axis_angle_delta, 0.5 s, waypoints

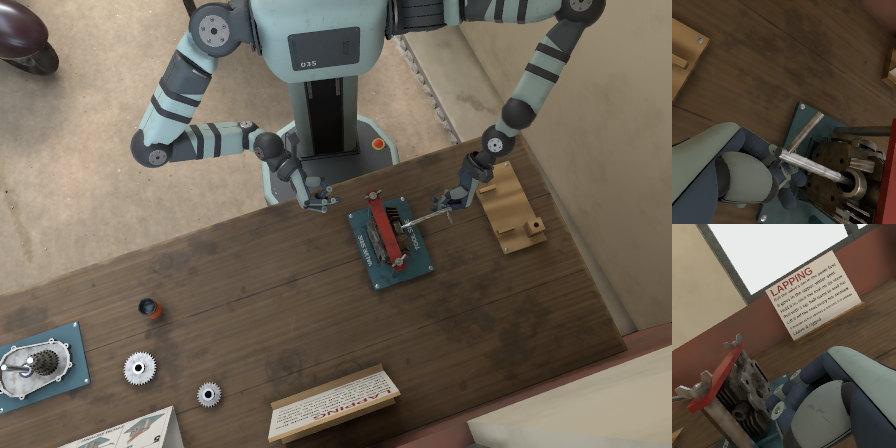R 378 -14 101, 28 94 -17, 96 -29 -1, 0, tips 17 37 67, 15 40 104, 5 37 62, -8 34 55. L 433 201 119, 18 -94 -29, -44 -33 84, 0, tips 13 -52 97, 18 -36 103, 4 -24 95, -9 -37 46. Base. Camera 834 -45 1335, -31 2 -95, 13 99 -2

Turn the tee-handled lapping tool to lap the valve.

right position: 0.0 0.1 0.0; rotation: -0.97 -0.03 0.23 0.7; thumb: 0.0 0.0 0.0; index: 0.0 -0.1 0.0; middle: 0.0 0.0 0.0; ring: 0.0 0.0 0.0
left position: 0.6 0.1 1.4; rotation: -0.18 0.94 0.30 67.6; thumb: 0.7 -2.0 -1.6; index: -0.4 1.5 -0.9; middle: -0.1 0.1 -0.2; ring: 0.0 0.0 0.0
base: 0.0 0.0 0.0
